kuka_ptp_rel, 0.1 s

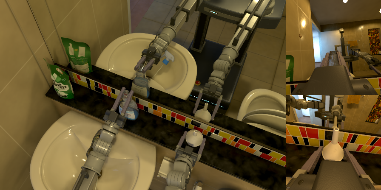R joints -8 87 133 -21 -22 20, 888 -90 997, 94 -1 -35, 0 -100 4, 72. L joints 5 91 123 -14 20 14, 887 220 1160, 94 0 33, 0 -100 -1, 25. Torso joints 592. Camera 357 -97 2114, 48 23 -85, 42 -91 0

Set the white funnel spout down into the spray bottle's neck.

R: PTP_REL {A1 -0.52, A2 -3.2, A3 -3.3, A4 -6.44, A5 0.51, A6 2.52}
R: GRIP(68.5)
L: PTP_REL {A1 1.52, A2 0.9, A3 0.7, A4 -3.83, A5 0.46, A6 4.07}
L: GRIP(21.5)
